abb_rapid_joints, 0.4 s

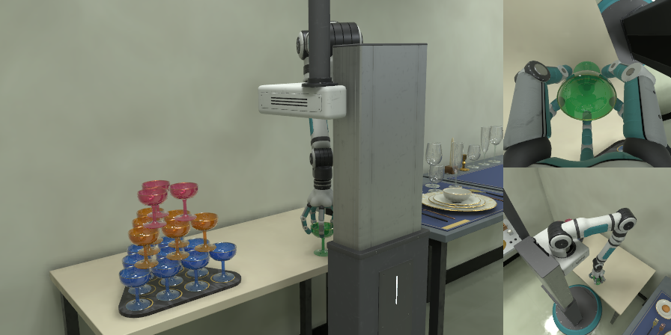R joints 31 82 125 0 -26 -127, 241 -109 828, 0 0 -100, -10 99 0, 82, tips 0 -50 147, 47 -15 147, 29 39 146, -29 40 147, -47 -15 146. Torso joints 980. Base. Camera -978 1059 1398, 80 -57 -20, -59 -81 -3
MoveAbsJ [31.1,81.7,124.6,0.4,-26.2,-127.2], vmax, fine, tool0;
g_MoveTo 82.4;
Set_thumb [0.0,-49.7,146.5];
Set_index [46.5,-15.0,146.8];
Set_middle [28.6,39.3,146.2];
Set_ring [-29.1,39.7,146.6];
Set_little [-46.6,-15.1,146.4];
Set_torso [979.6];
Set_base [0.0,0.0,0.0];

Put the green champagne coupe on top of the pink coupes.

MoveAbsJ [31.1,80.7,125.6,0.4,-26.2,-127.3], vmax, fine, tool0;
g_MoveTo 63.8;
Set_thumb [0.0,-34.0,142.6];
Set_index [23.2,-7.7,139.9];
Set_middle [15.4,20.8,140.2];
Set_ring [-14.6,20.5,139.7];
Set_little [-24.8,-8.6,140.5];
Set_base [-0.1,-0.1,0.0];
